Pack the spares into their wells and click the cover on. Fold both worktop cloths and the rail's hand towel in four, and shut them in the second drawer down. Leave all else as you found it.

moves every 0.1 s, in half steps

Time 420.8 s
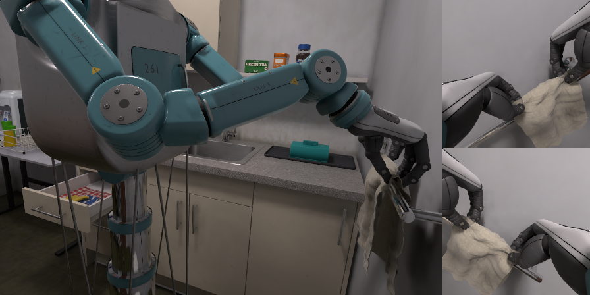C515 R573541360530594515591476465000t515539623i521554625m505555625e467519342 L584541388512594469409524535000t517459623i521444625m505444624e518520473

hold
hold
hold
hold
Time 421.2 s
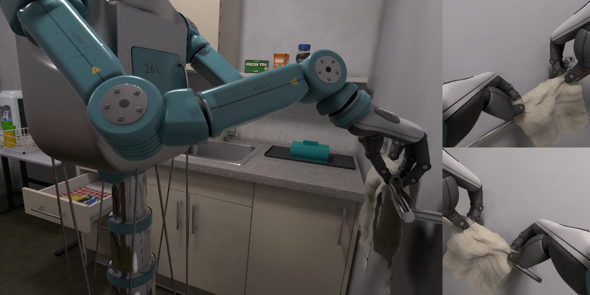C515 R573541360530594515591476465000t515539623i521554625m505555625e467519342 L584541388512594469409524535000t517459623i521444625m505444624e518520473

hold
R498498500 L500498502
R496488501500500498500t502516494i499488495m500494497 L498488502500500498500t500486495i499512496m500504499
R494476501497500496500t502517493m500493497 L494476503t500486494i499512495m500504498
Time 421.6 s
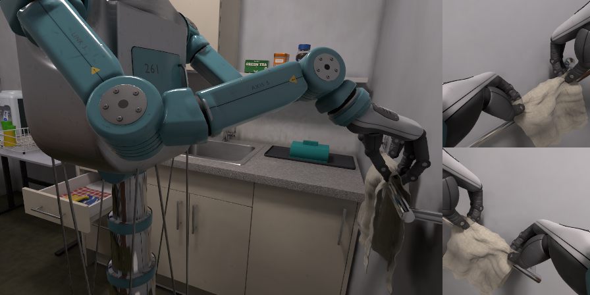C515 R572540360531594514590476465000t515539623i522554625m504555625e467519342 L584540388513594469410524535000t517459623i521444625m505444624e518520473

R492468501497500496500i498487495 L492468503499500496500t500485494i499513495m500505498
R492464501499500496500 L492462503499500496500
R492460501499500496500 L492462503499500496500
R490460502497500496500t502518493 L490462504497500496500t500484494
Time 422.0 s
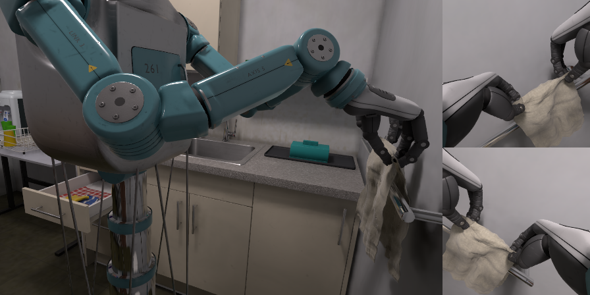C515 R570531361534593513590472465000t515539623i520554625m504555625e467519341 L582531389516593468410527535000t517459623i521445625m504445624e519519473

R490462504497500496500 L490462504497500496500
R488462504497500496500m500493497 L489464506499500496500i499514495e509492509
R488464504497500496500i500486494 L489464506499500494500m500505498
R486464504499500496500e498492488 L489464506t500484493
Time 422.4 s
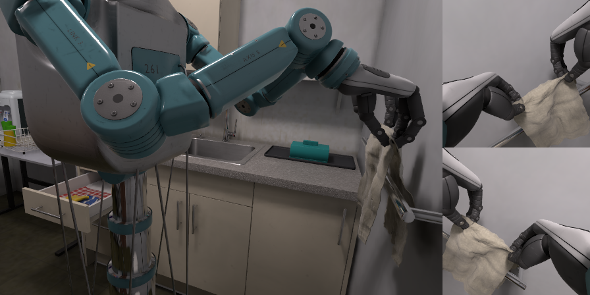C515 R568523361537592511589469465000t515539623i521554625m504555625e467518339 L579523390519592467411531535000t517459623i521445626m504445624e521518475

R485464505499500494500 L486464504497500496500t500483493
R485464505497500494500 L485464505497500494500i499514494m500505498
R483466505497500494500 L483466507499500494500
R483466507 L481466509499500494500
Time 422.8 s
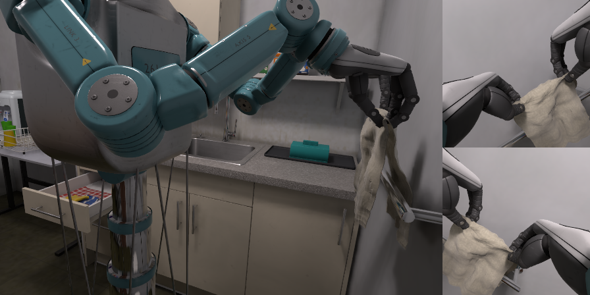C515 R565515362540591510587465466000t515539623i521553625m504555625e467516337 L576516391523591466413535534000t517459623i520445626m504446624e521517476

R481468507499500496500 L481468509497500494500i500515494
R479468507499500494500 L479468507497500494500
R477468508497500494500 L477470510
R475470510497500494500 L477470510499500496500
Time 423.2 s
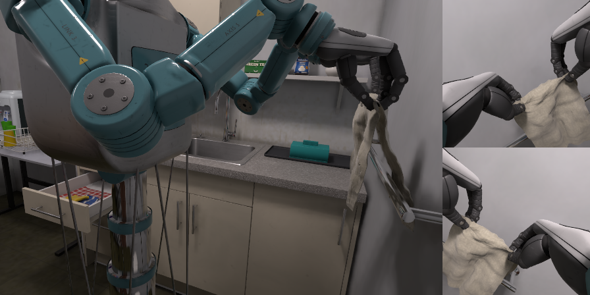C515 R560509364544589508586461466000t515539623i521553625m504555625e466516336 L572509393526590464414538534000t518460623i522445626m504446624e522517477

R475472510 L475472510499500494500m501505498
R473474510499500496500 L473474510
R471476511499500496500 L471478511497500496500
R469478511499500496500 L469478511t499482493
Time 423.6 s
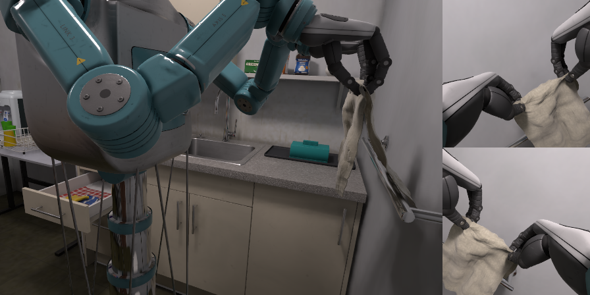C515 R555503367547588508584458467000t515539623i521553625m504555625e465516336 L566503395529588463415542533000t518460623i522445626m505446625e522517478

R467480511 L467480511500500498500
R468482513498500498500 L470480513500500498500
R471484511498500498500 L471484511500500498500m500506497
R477488510e499496492 L477488510500500498500
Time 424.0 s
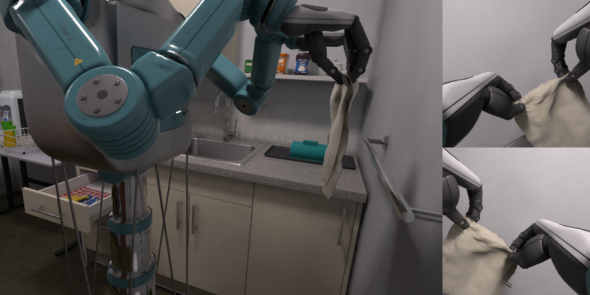C515 R548499369548587507584456467000t515539623i521553625m504555625e465517335 L560499398531587462416543532000t518459624i522445626m505446625e521518478

R486494504500500498500 L486494504
hold
R500500500 L500500500
hold
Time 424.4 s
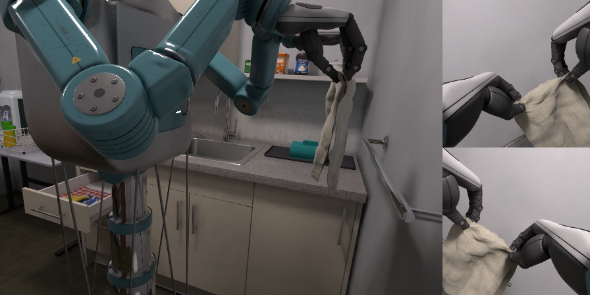C515 R547499369549587507583456467000t515539623i521553625m504555625e464516334 L559499398531587462416544533000t518459624i522445626m504446625e521518478

hold
hold
hold
R500498500 L500498498
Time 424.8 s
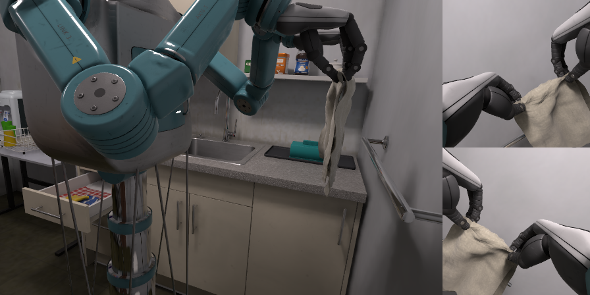C515 R547499370549587507583456467000t515539623i521553625m504555625e464516334 L559499398531587462416544533000t518459624i522445626m504446625e521518478

hold
hold
hold
hold
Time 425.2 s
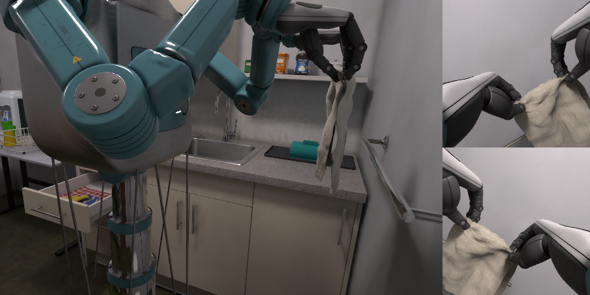C515 R547499370549587507583456467000t515539623i521553625m504555625e465516334 L559499398531587462416544533000t518460624i522445626m504446625e521518478

hold
hold
hold
hold
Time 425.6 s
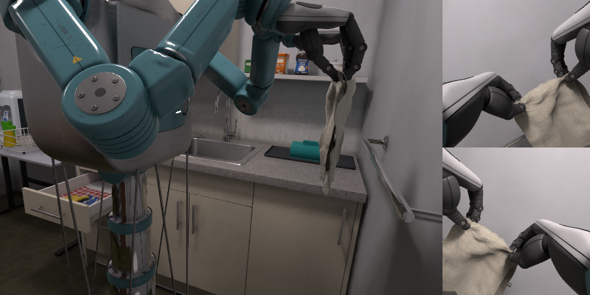C515 R547499370549587507583456467000t515539623i521553625m504555625e465516334 L559499398531587462416544533000t518460624i522445626m504446625e521518478

hold
hold
hold
hold
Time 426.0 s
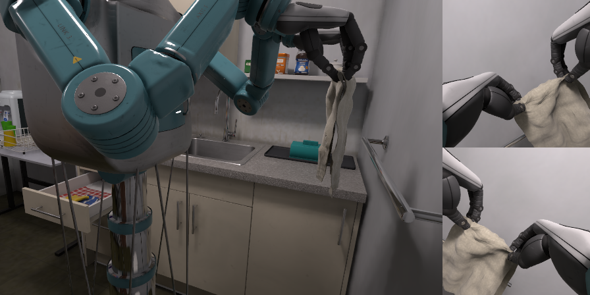C515 R547499370549587507583456467000t515539623i521553625m504555625e465516334 L559499398531587462416544533000t518460624i522445626m504446625e521518478

hold
hold
hold
hold
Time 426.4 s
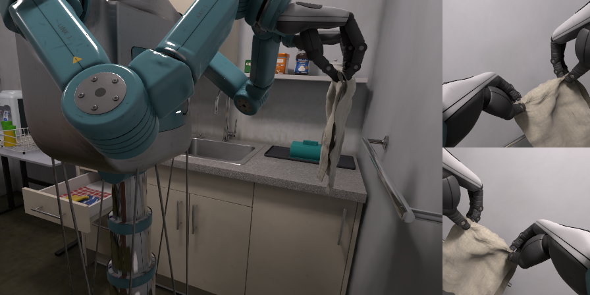C515 R547499370549587507583456467000t515539623i521553625m504555625e465516334 L559499398531587462416544533000t518460624i522445626m504446625e521518478

hold
hold
hold
hold
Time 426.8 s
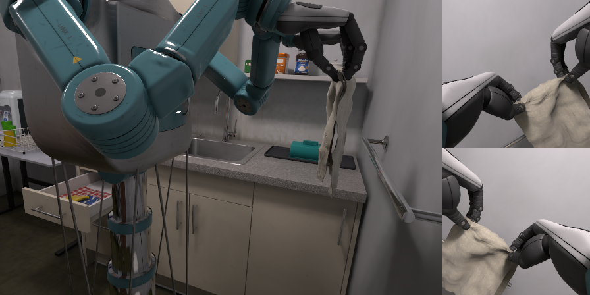C515 R547499370549587507583456467000t515539623i521553625m504555625e465516334 L559499398531587462416544533000t518460624i522445626m504446625e521518478

hold
hold
hold
hold
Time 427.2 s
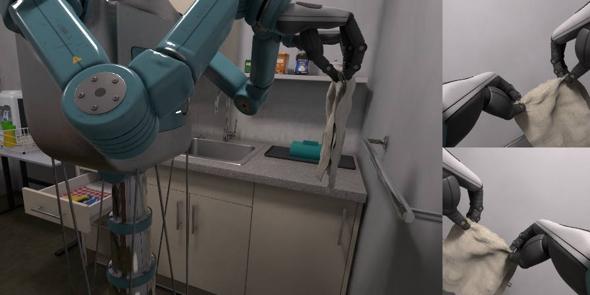C515 R547499370549587507583456467000t515539623i521553625m504555625e465516334 L559499398531587462416544533000t518460624i522445626m504446625e521518478

hold
hold
hold
hold
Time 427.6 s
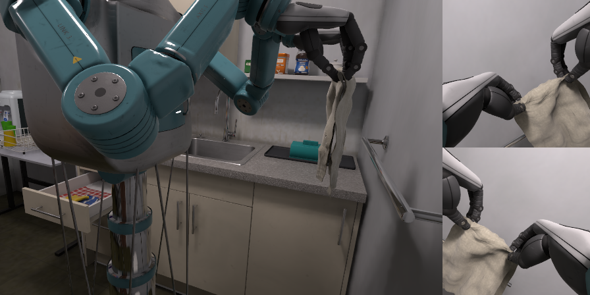C515 R547499370549587507583456467000t515539623i521553625m504555625e465516334 L559499398531587462416544533000t518460624i522445626m504446625e521518478

hold
hold
hold
B500500502
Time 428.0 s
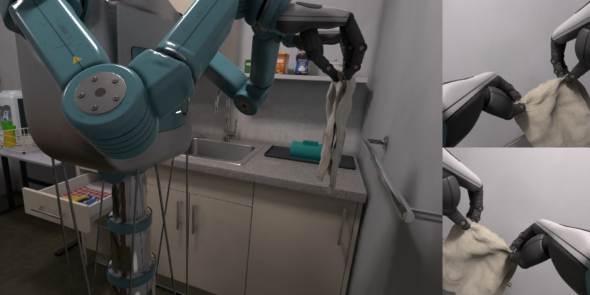C515 R547499370549587507583456467000t515539623i521553625m504555625e465516334 L559499398531587462416544533000t518460624i522445626m504446625e521518478

B501502510
B502505522
B503507536
B504510548
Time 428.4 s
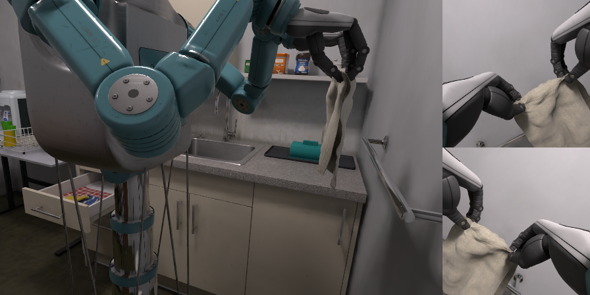C515 R552499378548587510585456473000t515539623i521553625m504555625e472516338 L562499407533587464414544527000t518459624i522445626m504446625e520518485

B505512557
R500500502 B506513564
B506514570
B506515573
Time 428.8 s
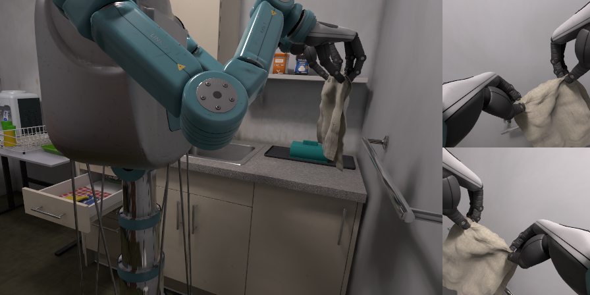C515 R566499411545587520589456492000t515539623i521553625m504555625e494516352 L569499442540587473410544507000t518459624i522445626m504446625e512518505

L498500502 B506515573
B506515570
B506514566
B505512559
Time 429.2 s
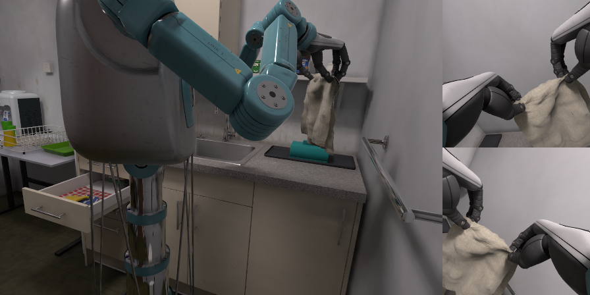C515 R572499446540587529589456511000t515539623i521553625m504555625e515516372 L568499476545587482411544488000t518459624i522445626m504446625e499518526

B504510550
B503508540
B502505528
B501503514
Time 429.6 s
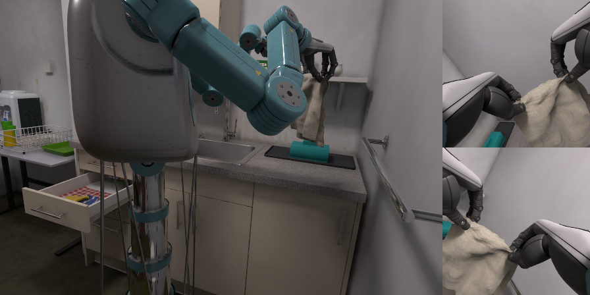C515 R572499463536587533587456521000t515539623i521553625m504555625e524516386 L565499493547587487413544478000t518459624i522445626m504446625e489518536

B502501506
B505500510
B509499521
B513500534
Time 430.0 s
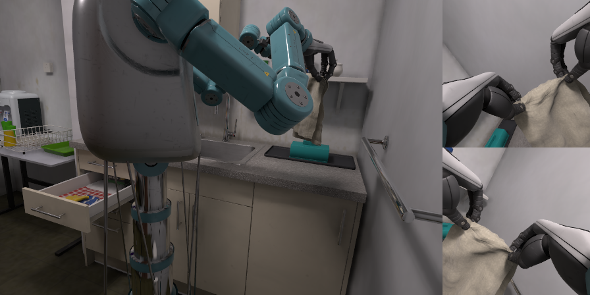C515 R574499469535587535586455525000t515539623i521553625m504555625e529516390 L565499499548587489414544474000t518459624i522445626m504446625e487518538

B517500544
B520500553
B524501561
B526501568
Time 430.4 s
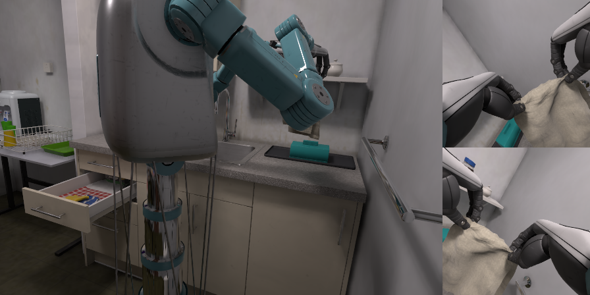C515 R577499494528587541580455540000t515539623i521553625m504555625e545516407 L564498522549587497420544460000t518459624i522445626m504446625e481518547

B528501572
B529501575
B529502576
B529502575
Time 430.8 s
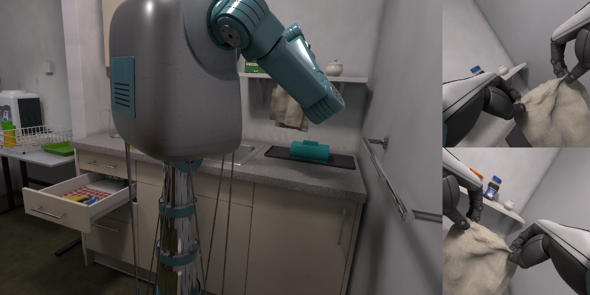C515 R575499528518587546569456557000t515539623i521553625m504555625e564516435 L556499552548587509431544442000t518459624i522445626m504446625e469518557

B528501572
B526500568
B524501562
B521501555
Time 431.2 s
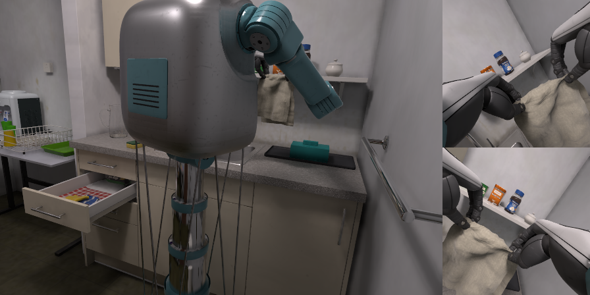C515 R568499554509587548557456569000t515539623i521553625m504555625e576516465 L545499574546587517443544431000t518459624i522445626m504446625e457518564

B518500546
B514500536
B510500525
B505500514
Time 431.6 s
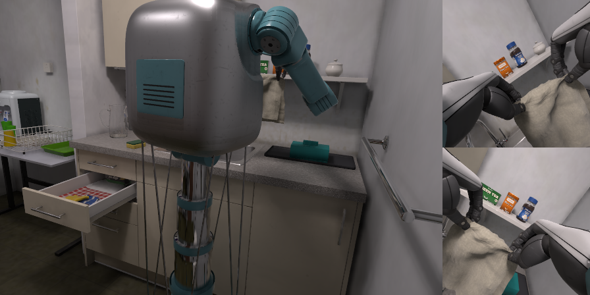C515 R561499571503587549548456575000t515539623i521553625m504555625e579516482 L535499588543587523452544424000t518459624i522445626m504446625e450518566

hold
hold
hold
hold
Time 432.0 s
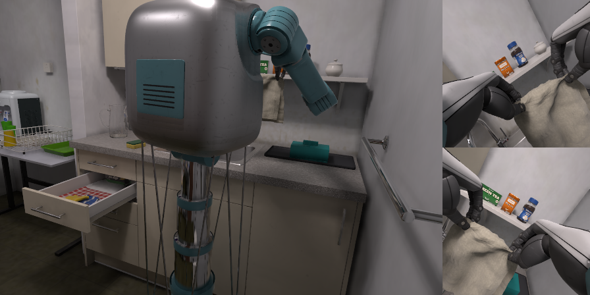C515 R561499571503587549548456575000t515539623i521553625m504555625e579516483 L535499587543587523452544424000t518459624i522445626m504446625e449518566

hold
hold
hold
hold
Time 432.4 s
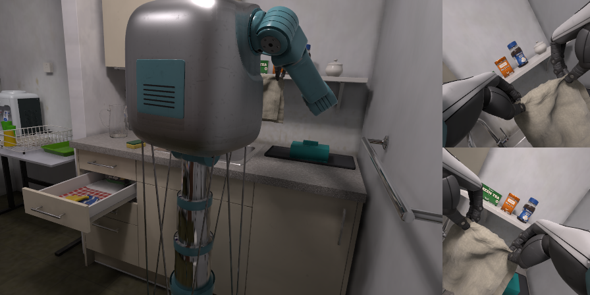C515 R561499571503587549548456575000t515539623i521553625m504555625e579516483 L535499587543587523452544424000t518459624i522445626m504446625e449518566

hold
hold
hold
hold
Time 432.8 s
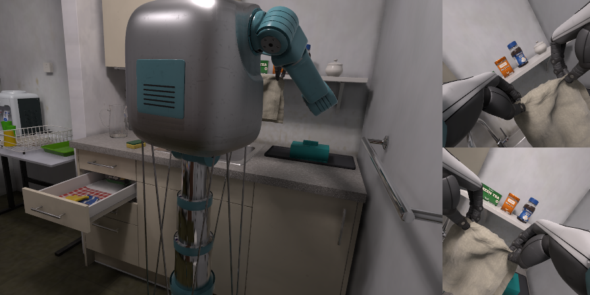C515 R561499571503587549548456576000t515539623i521553625m504555625e579516483 L535499587543587523452544424000t518459624i522445626m504446625e449518566

hold
hold
hold
hold
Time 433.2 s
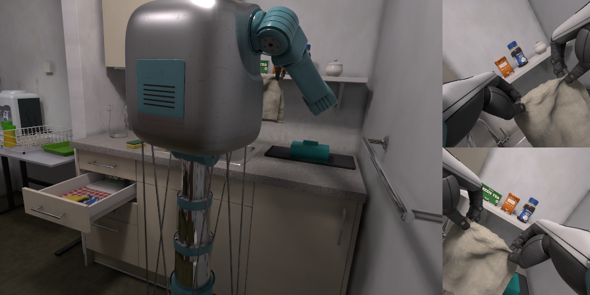C515 R561499571503587549548456576000t515539623i521553625m504555625e579516483 L535499587543587523452544424000t518459624i522445626m504446625e449518566

hold
hold
hold
hold
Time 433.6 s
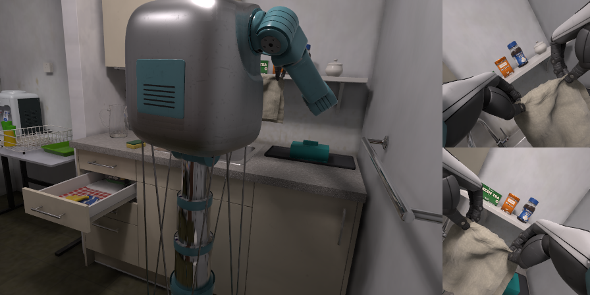C515 R561499571503587549548456576000t515539623i521553625m504555625e579516483 L535499587543587523452544424000t518459624i522445626m504446625e449518566

hold
hold
hold
R500508500e492514501 L500508500e505512493
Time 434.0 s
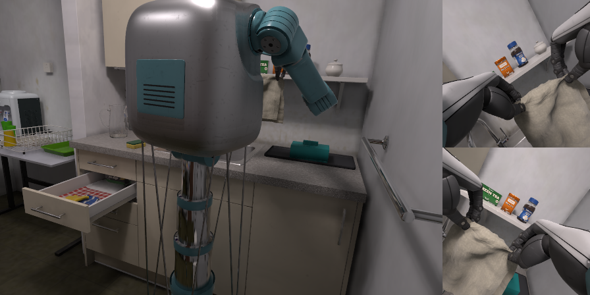C515 R561499571503587549548455575000t515539623i521553625m504555625e579516483 L535499588543587523452544424000t518459624i522445626m504446625e449518566

R500520500e485532505 L500520500e510532488
R500532500e481550507 L500532500e514548486
R500542500e481558507 L500544502e514556484
R500554502e480564501 L500554502e509562482
